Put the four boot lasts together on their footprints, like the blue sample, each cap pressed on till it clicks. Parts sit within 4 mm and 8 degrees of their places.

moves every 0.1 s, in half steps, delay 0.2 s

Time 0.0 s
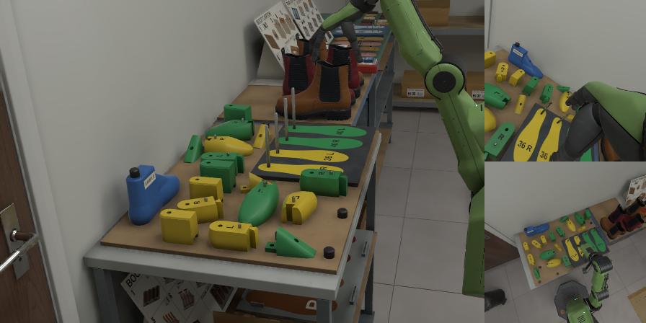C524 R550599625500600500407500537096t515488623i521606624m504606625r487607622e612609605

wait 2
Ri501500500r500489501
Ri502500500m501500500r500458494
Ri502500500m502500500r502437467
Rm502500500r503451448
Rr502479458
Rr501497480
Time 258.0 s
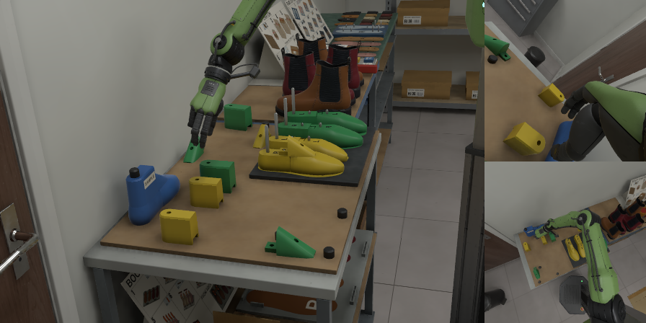C524 R465638597474596509469500405054t514513624i524582625m506582625r490540566e529541637

R495552497e500546500
R496550499e500546500
R496552499e500546500
R496552499e500546500
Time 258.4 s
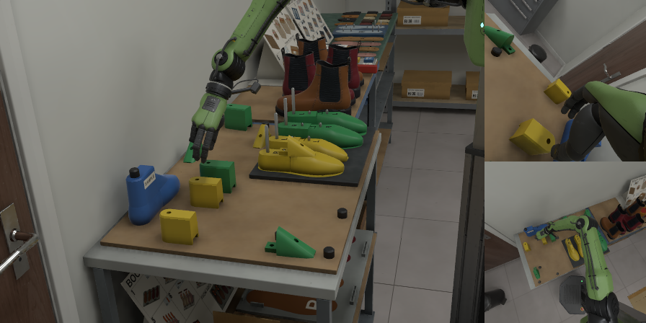C524 R465648597474596509469500405054t514513624i524582625m506582625r490540566e529551637

R497552496e500546500
R495550497e500546500
R495550497e500546500
R496550499e500546500
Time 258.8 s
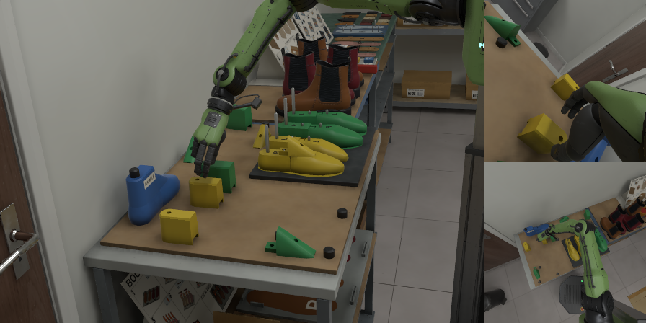C524 R465658597474596509469500405054t514513624i524582625m506582625r490540566e529561637

R498548498e500544500
R496540499e500544498
R496526499e498530498
R500512498e500514498
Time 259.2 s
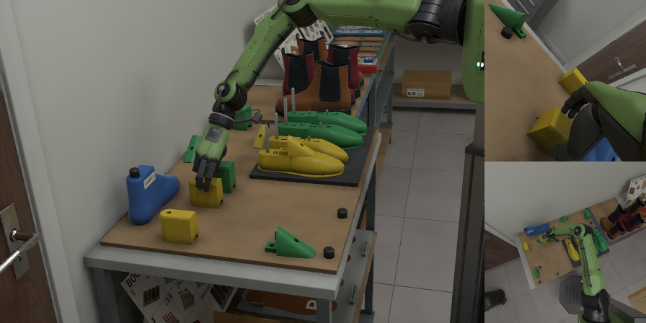C524 R465668597475596508470500405054t514513624i524582625m506582625r490540566e529571637

hold
hold
hold
hold
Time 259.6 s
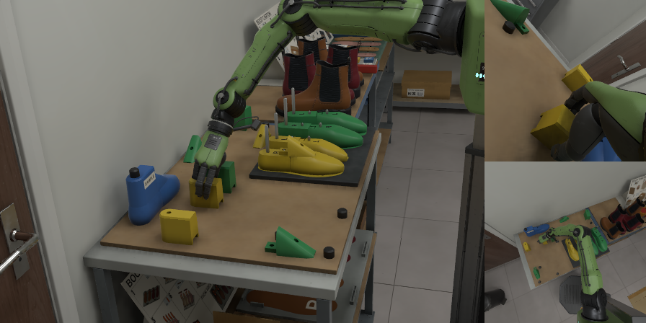C524 R464670596475596508470500405054t514513624i524582625m506582625r490540566e529572637

Rt501502500i500498500m500499500
Rt501505500i500495500m500495500
Rt500505500i500495500
Rt500504500i500495500m500495500
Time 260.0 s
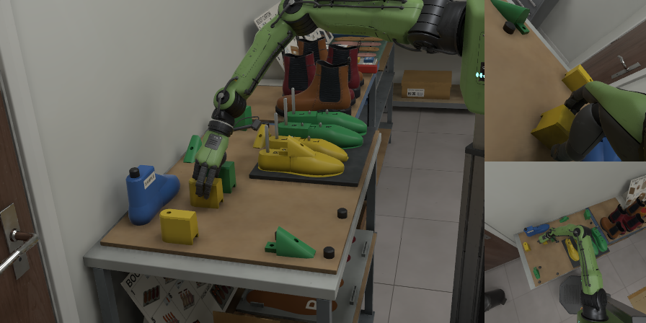C524 R464670596475597508470500405053t515513624i524581625m506581625r490540566e529572637

R500500500t500504500i500495500m500495500
Ri500495500m500495500
Rt500504500i500495500m500495500
Rt499500500i500501500m500501500
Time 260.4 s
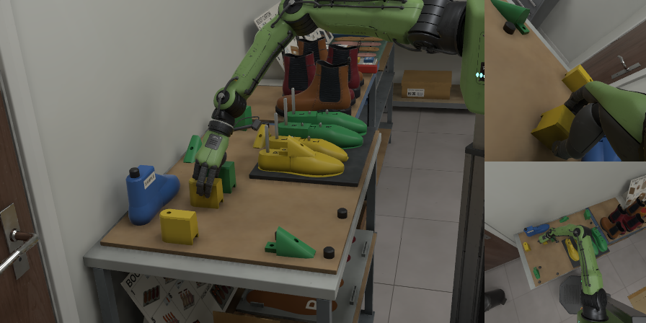C524 R464670596475596508470500405041t515519624i524574625m506575625r490540566e529572637

Rt501512498i499495499m500495498r500500499
Rt503530491i498486496m499487495r500500497
Rt505544482i498477493m499478492
Rt505543482i498477493m499478492r500500497
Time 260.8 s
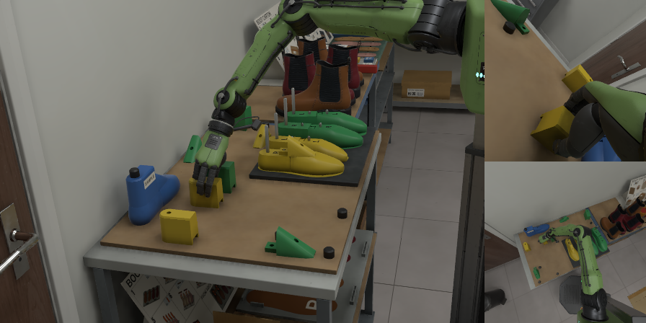C524 R464670597475596508470500405036t515522624i523572625m506573625r490540565e529572637

Rt505544481i498475492m499477491r500500497
Rr500500497
Rm500477491r500500497
Rt505544480r500501497
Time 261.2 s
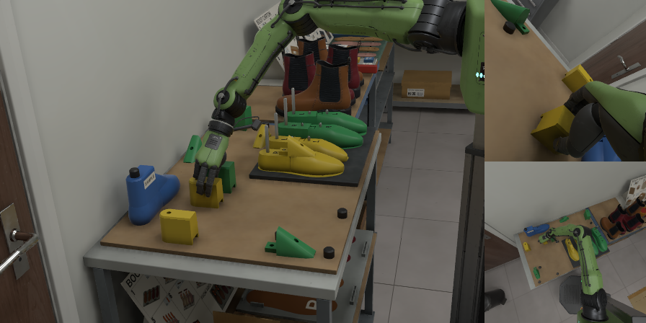C524 R464670596475596508470500405034t515522624i524571625m505572625r490540561e529572637

R500496500
R500486500e500488500
R500472500r500501498e500474500
R502460500e500462500
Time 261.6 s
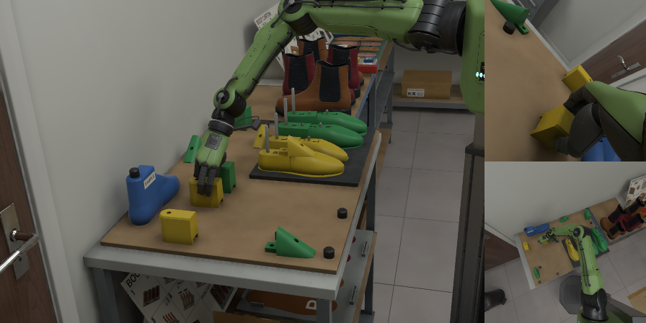C524 R464669597475597508470500405034t515522624i525571625m507572625r490541558e529571637

R502448500e500454498
R502440500r500501499e498450498
R502440500e498452498
R504444499e500452498
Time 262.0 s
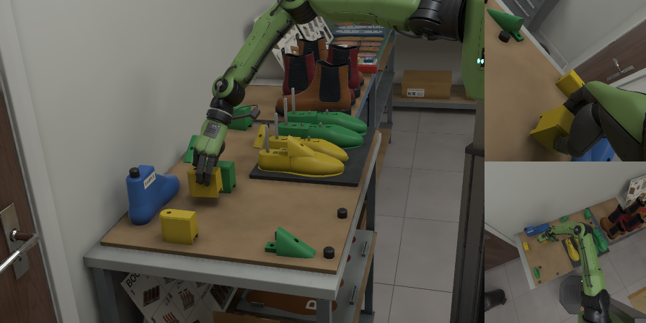C524 R464659596475597507470500405034t515522624i525571625m507572625r490542556e528562637

R506448501e500454500
R506446501e500454500
R507448503e500454500
R504448501e500454500
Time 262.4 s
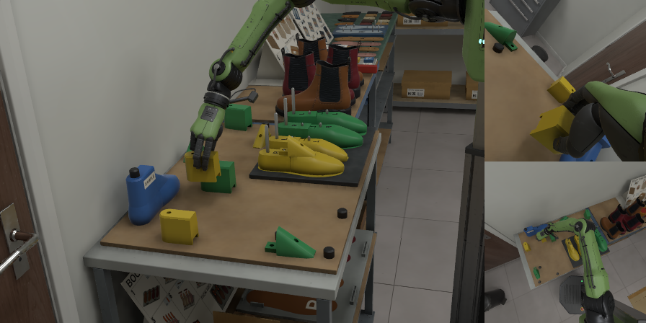C524 R464649596476597507471499404034t515522624i525571625m507572625r490543556e528552637

R504448501e500454500
R506448501e500454500
R506448501e500454500
R506448501e500454500
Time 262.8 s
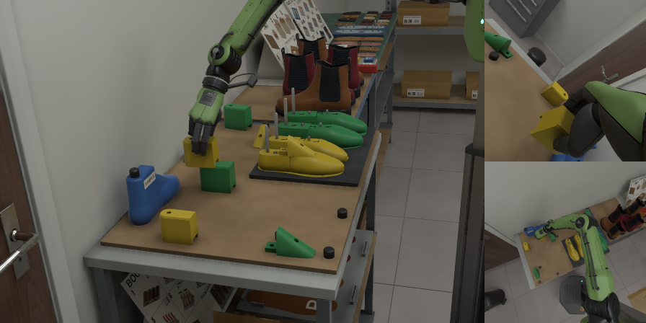C524 R464639596476597507471499404034t515522624i525571625m507572625r490543556e528542637

R504450501e500454500
R504460501e500456502
R504472501e500470502
Rt506544480i496476493
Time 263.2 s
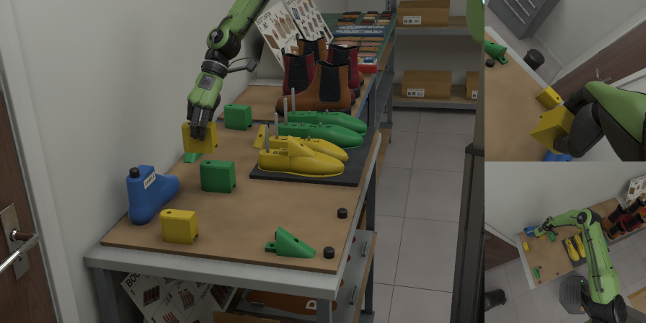C524 R464630596475597508470500405034t515522624i525571625m507572625r490543556e529532637

hold
hold
hold
hold
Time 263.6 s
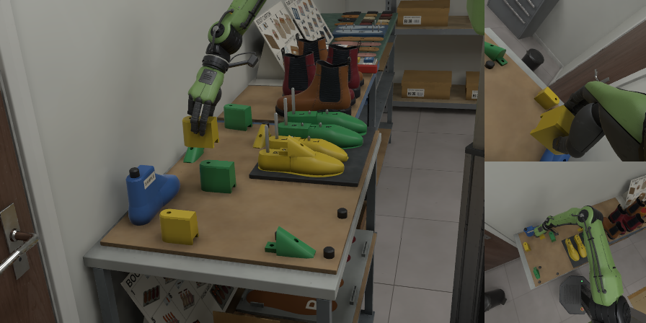C524 R464629597475597508470500405034t516522624i524572625m507572625r490543556e529531637

B499500500
B492500497
B480500493
B465500488
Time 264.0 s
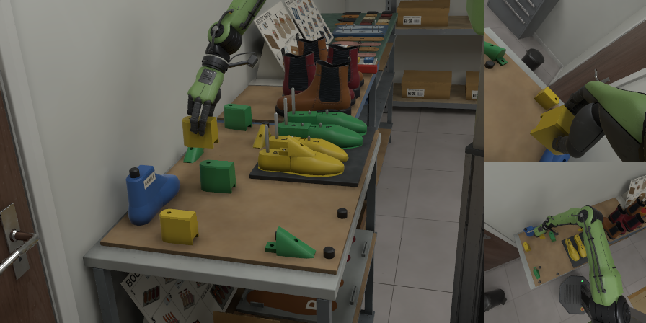C524 R465629597475597508470500405034t516522624i523572625m507572625r490543556e529531638

B453501483
B443501480
B438501479
B437501480
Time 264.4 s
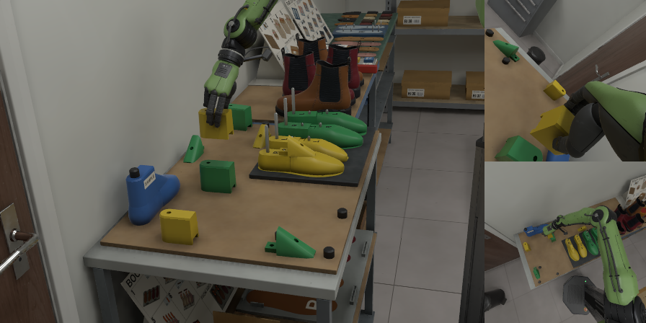C524 R479629618476597509465500406034t516522624i523572625m507572625r490543556e545531656

B442501479
B448501482
B459501486
B471500491
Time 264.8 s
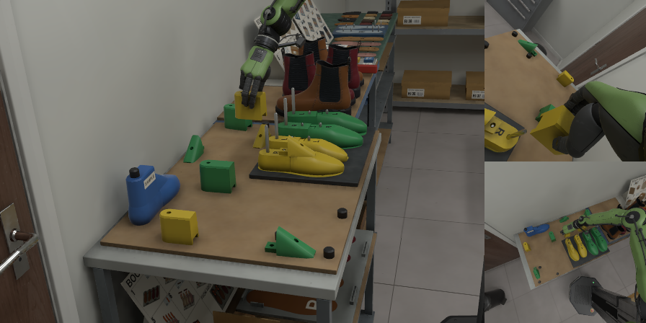C524 R500628646476596510460500408034t516522624i523572625m507572625r490543556e568531679

B487500496
hold
hold
hold
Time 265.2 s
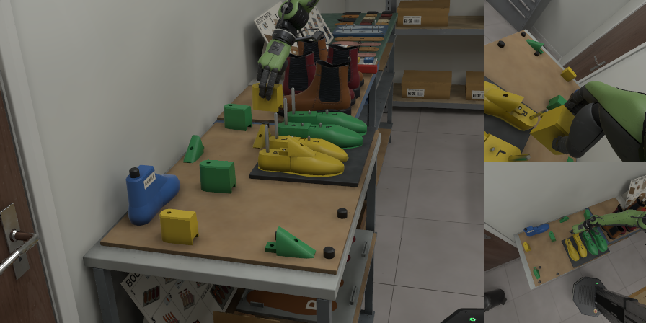C524 R507628654476596510458499409034t516522624i523572625m507572625r490543556e575531686

hold
hold
Rt504544480
hold
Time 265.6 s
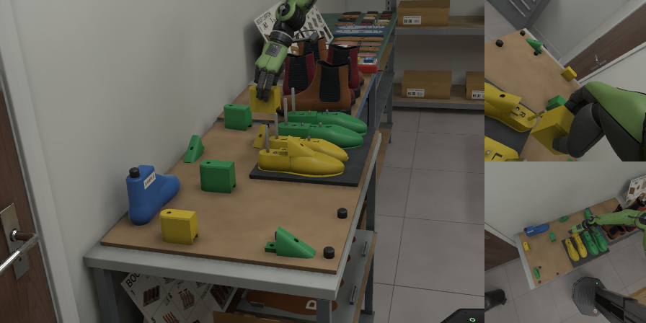C524 R506628653476597511458500409034t516522624i523572625m507572625r490543556e575531685

hold
R502494477500496500500
R508488458500494502500
R514484438500490502500
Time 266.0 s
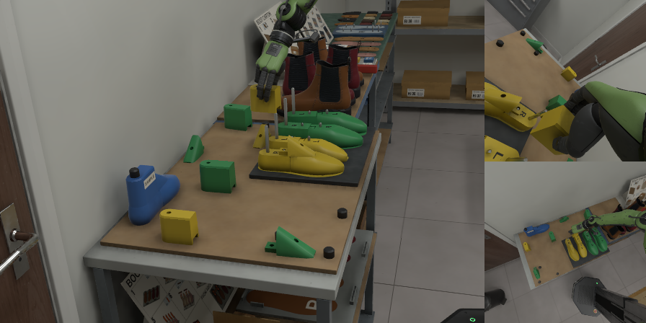C524 R506628652476597511459500409034t516522624i523572625m507572625r490543556e575530685

R517484431502488502500
R513486442502490502500
R509490462500494500500
R507496482
